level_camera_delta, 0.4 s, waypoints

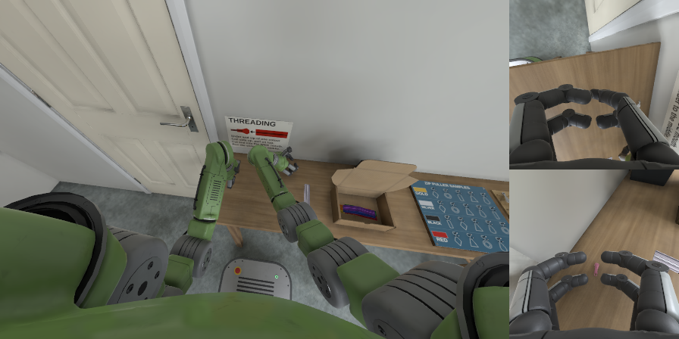R 195 716 497, 71 64 28, 37 0 -93, 18, tips 18 -17 131, 18 17 131, -18 17 131, -18 -17 131. L -103 675 402, 4 97 25, 29 -25 92, 0, tips 0 -1 147, 18 -11 108, -18 -11 109, -18 12 109. Base. Camera 748, 0 84 54, 100 0 0

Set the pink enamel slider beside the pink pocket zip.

R502498496500500501500t500500500i500500500m500500500r500500500 L502498496500500500500t500499500i500499501m500500500r500500500
